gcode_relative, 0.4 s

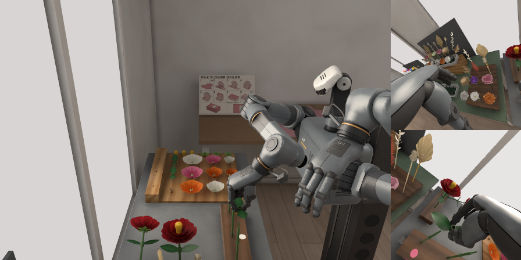R 435 272 280, 0 -1 -100, 100 -8 0, 0, tips 17 34 123, 24 58 125, 6 45 63, -14 43 56. L 300 478 472, 1 0 -100, -82 -58 -1, 96, tips 17 13 122, 29 -106 123, 6 -107 125, -18 -107 121. Base. Camera 594 1067 910, -3 -91 -42, -100 4 -1

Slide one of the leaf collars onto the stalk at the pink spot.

T1 G91 G1 X-2.5 Y10.9 Z-20.8 A-0.1 B0.0 C-1.1 S0.0
T2 G91 G1 X0.0 Y0.3 Z-0.1
